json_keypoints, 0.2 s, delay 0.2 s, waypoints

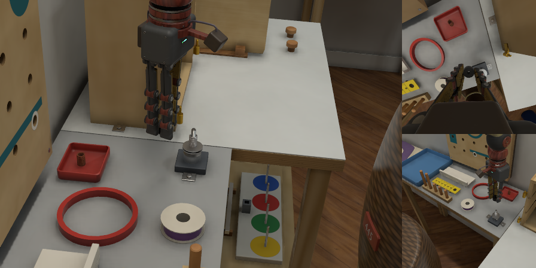R 506 -204 111, 1 0 -100, -47 -88 -1, 28. Camera 525 631 629, -8 -83 -55, -100 6 6
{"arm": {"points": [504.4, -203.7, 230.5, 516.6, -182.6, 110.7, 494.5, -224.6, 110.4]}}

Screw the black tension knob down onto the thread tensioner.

{"arm": {"points": [456.3, -228.6, 229.4, 465.9, -210.7, 109.4, 446.3, -246.5, 109.4]}}
